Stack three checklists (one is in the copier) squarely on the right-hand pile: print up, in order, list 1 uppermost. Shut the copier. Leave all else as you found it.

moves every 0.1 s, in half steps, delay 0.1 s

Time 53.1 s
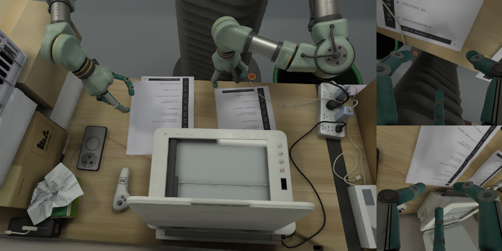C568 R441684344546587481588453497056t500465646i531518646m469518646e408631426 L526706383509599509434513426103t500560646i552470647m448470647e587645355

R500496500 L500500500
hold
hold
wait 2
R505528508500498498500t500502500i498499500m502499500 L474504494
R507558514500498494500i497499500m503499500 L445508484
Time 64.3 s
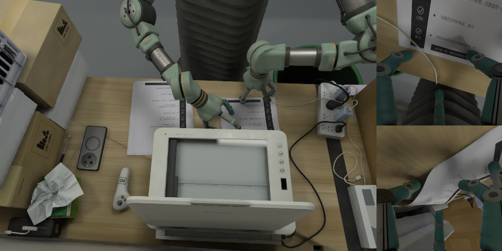C568 R528715337565572476574447542075t500454646i540523646m461523646e453661411 L553721373508599508430511429103t500560647i552470647m448470647e615643364

R538500497508510497500t500505500i496498500m504498500
R512498497518520493500t500509500i492496500m508496500 L500500502
R490498497527528490500t500512500i490494500m510494500 L500494502
R482498497531534488500t500512500i490494500m510494500 L500484504
R478498495531534490500t500512500i490494500m510494500 L500476506
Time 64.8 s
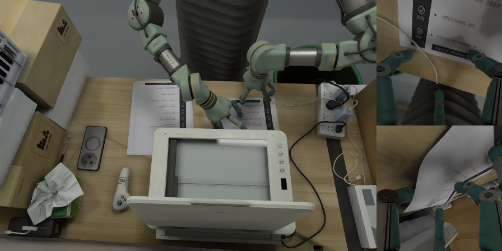C568 R534715336565572476575441529055t500465646i531518646m469518646e459661410 L553721373508599508430512429105t500562647i552470647m448470647e615643364

R478496497529534490500t500512500i490494500m510494500 L498470506t500498500
R478494497529534490500t500512500i490494500m510494500 L498468506t500497500
R480496499529534490500t500510500i490494500m510494500 L498468506
R486496499522524493500t500505500i496498500m504497500
R492496501512514495500t500503500i496498500m504497500 L500486504t500499500
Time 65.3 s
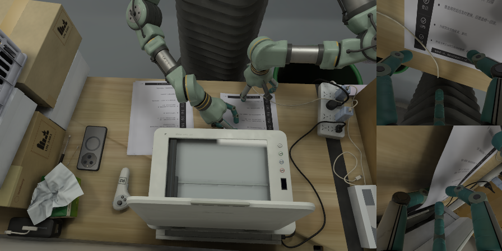C568 R529715335565572476574433498022t500483647i517510647m483510647e458662410 L553715374509599509430512429104t500561647i552470647m448470647e615640363

Rt500502499i498499499m503499499
Rt500502499i497498499m503499499
Rt500505500i496498500m504498500
Rt500503501
Rt500503501i497498501m503498501
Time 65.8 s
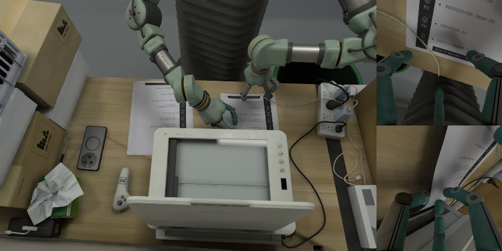C568 R529715335565572476573432493013t500487646i513508646m487508646e457662410 L553715374509599509430513429103t500560647i552470647m448470647e616640363

Rt500502500i496498500m503498500
Rt500503499i497498499m503498499
R496498504i497498498m503498498 L498494500498502502500
R485496513t500503499 L487478491490510507500t500497500i497501500m503501500
R468496524m502499499 L476460478481520513500i498501500m502501500
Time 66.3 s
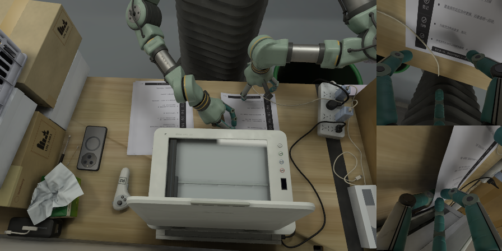C568 R529715335565572476573432493005t500490646i509506646m491506646e457662410 L553714374509599508430512430103t500560647i552470647m448470647e616640363

R446492534e448512526 L468444468473530518500i497501500m503501500
R428488539500498500500e434512532 L466438464471534520500t500498500i498501500m502501500
R414482540500496500500 L463436462469536520500t500497500i497502500m503502500
R406480540 L465438460469534520500t500497500i496502500m504502500
R400476537500494500500 L465436458469532520500t500497500i497502500
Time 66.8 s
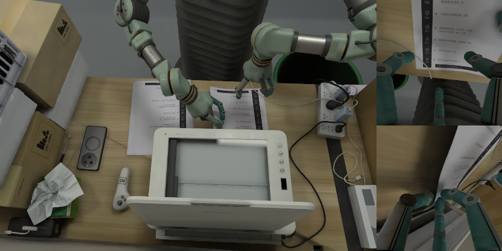C568 R517714341565572477573432494005t500490646i509506646m492506645e447664416 L547704366496599490417492445095t500556647i548472647m452472647e617634361

R398472535 L465432456471530520500t500497500i496502500m504502500
R398468529500494500500 L465424454471526518500
R397466525500494500500 L464418448471522518500t500498500i497502500m503502500
R397464521500492500500 L464410444473516516500t500496500
R395462521502492502500 L466406440475512514500t500498500i497502500m503502500
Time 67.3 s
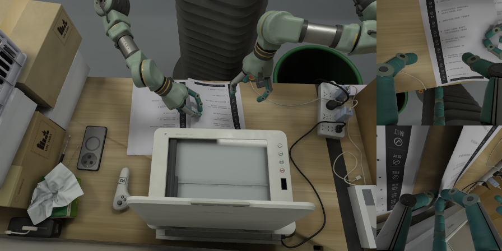C568 R497709347566572479573432496004t500490646i509506646m492506645e430661423 L539690356480594473411471465086t500552647i543475647m457475647e619628361

R395460519500492502500 L466396436475506514500t500497500i499501500m501501500
R401462519500492502500 L468390434477502512500t500498500i497502500m503502500
R429470513 L467384430477498512500t500497500i497502500m503502500
R460482509 L467380430477496512500
L465378428479494511500t500497500i497502499m503502499
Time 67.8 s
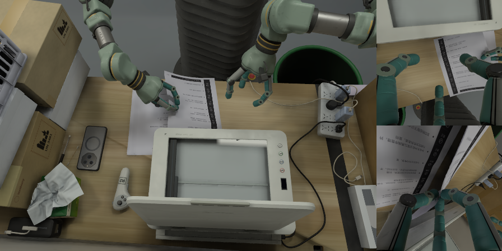C568 R479702350566573482574433500004t500490646i509506646m492506646e419654428 L533670342471587459413459473078t500548647i540477647m460477647e619619359

L467376426479492511500t500499500i499500500m501500500
L467378424479492509500t500499500i501500500m499500500
L467380422479492509500i499500500m501500500
L467384418479492509500t500498500i499500500m500501500
L468388416481492509500t500499500i499500500m501500500
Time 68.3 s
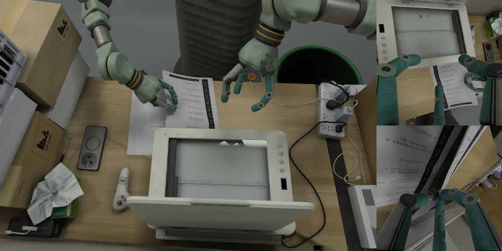C568 R478702350566573482574433500004t500490646i509506646m492506646e418654428 L526646327468578446417449476074t500546647i539478647m461478647e615610356

L468392410483492509500t500497500i497502500m503502500
L468396406483492509500i499501500m502501500
L467400400484492507500t500497500i497502500m503502500
L469402396484492507500t500497500i499501500m501501500
L469406394484490507500i496502500m503502500
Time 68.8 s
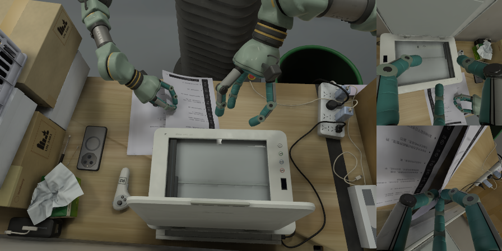C568 R478702350566573482574433500004t500490646i509506646m492506646e418654428 L519626307467569436422442478068t500543647i536479647m464479647e608602354

L469408392484490507500t500498500i499501500m501501500
L469410390484490507500t500498499i497502499m504502499
L471414396486490507500t500499500i500500499m501500500
L479438425i501500500
L489462459i501499500m499499500
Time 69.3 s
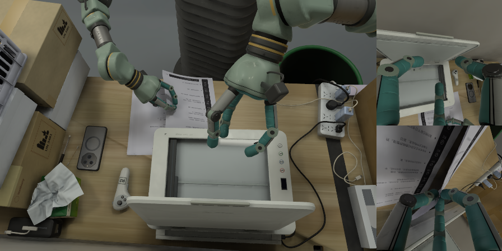C568 R478702350566573482574433500004t500490646i509506646m492506646e418654428 L513608285468562428426436478062t500540646i534481646m466481646e596596351

hold
hold
L500496504498500500500
L500498504
R484498503500502500500
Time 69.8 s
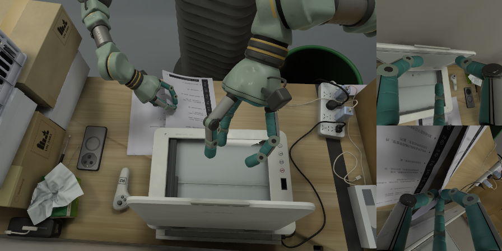C568 R478702350566573482574433500004t500490646i509506646m492506646e418654428 L512605282468560427427435479064t500540647i534480646m466480646e592594350

R456500501500504500500
R428500501500506500500
R410500500500506500500
R406498500500506500500
R406500500500506500500
